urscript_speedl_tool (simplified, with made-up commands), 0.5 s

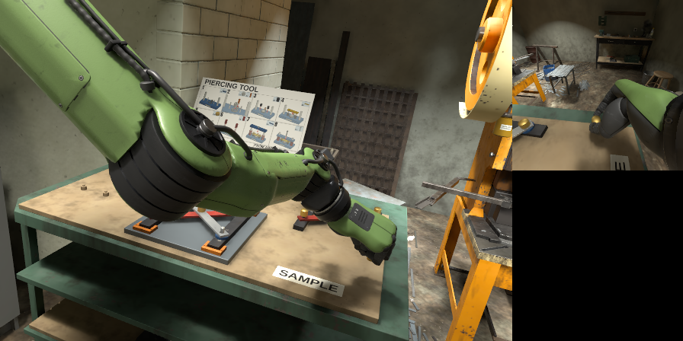R 252 351 598, 32 85 42, 85 -6 -53, 5, tips 15 31 124, 16 59 126, 7 44 65, -10 42 57. Base. Camera 427, 3 34 94, 99 -10 0

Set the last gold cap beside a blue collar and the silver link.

speedl(in_tool([0.000, -0.182, -0.074, 0.29, 0.03, -0.57]), a=5)
rq_move(255)
set_thumb([0.000, 0.000, 0.000])
set_index([0.000, 0.000, 0.000])
set_middle([0.000, 0.002, -0.003])
set_ring([0.000, 0.002, -0.002])
set_base([0.000, 0.000, 0.000])
